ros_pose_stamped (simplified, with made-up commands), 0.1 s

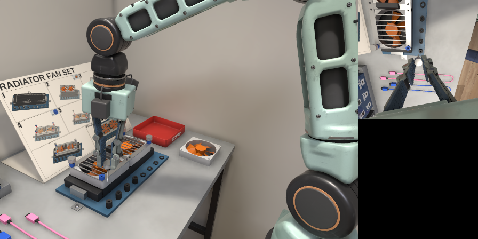R 468 109 154, 5 1 -100, -89 -46 -5, 19. Base. Camera 54 441 505, 51 -75 -42, -80 -59 9
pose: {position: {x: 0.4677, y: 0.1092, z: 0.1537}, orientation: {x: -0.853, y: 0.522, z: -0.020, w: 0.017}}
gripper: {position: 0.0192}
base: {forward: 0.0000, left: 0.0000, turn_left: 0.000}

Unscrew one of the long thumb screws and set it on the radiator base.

pose: {position: {x: 0.4594, y: 0.1112, z: 0.1393}, orientation: {x: -0.781, y: 0.623, z: -0.021, w: 0.024}}
gripper: {position: 0.0115}
